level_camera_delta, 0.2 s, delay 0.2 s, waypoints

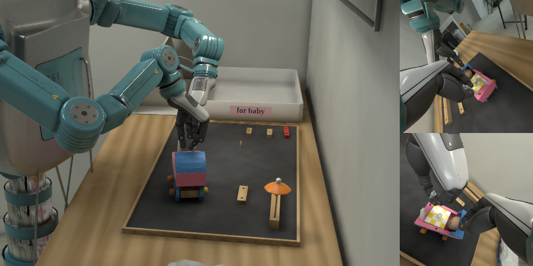R -24 631 1519, -19 98 2, 97 19 -14, 0, tips 15 37 125, 16 57 126, 6 44 74. L -7 632 1618, -1 100 0, 15 1 99, 1, tips 15 -38 124, 24 -56 125, 7 -53 125. Base. Camera 791, 0 37 93, 100 -1 0

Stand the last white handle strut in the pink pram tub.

R499508499t501500500i500500500m500500500 L500503500500500500499t500495499i499504499m500502499 B500500500
